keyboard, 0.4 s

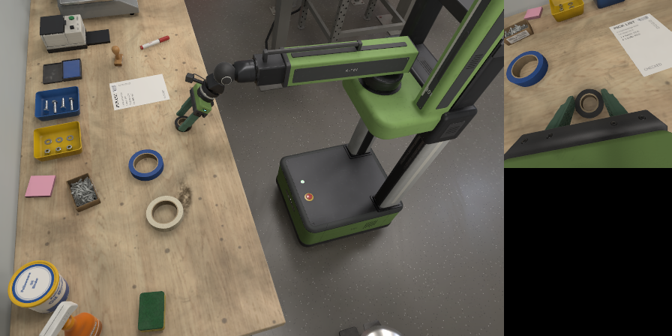R -195 1030 886, -60 79 -13, -21 0 98, 60. Camera 1058, 5 83 56, 100 -6 0

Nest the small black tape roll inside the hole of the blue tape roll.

> r29 x5
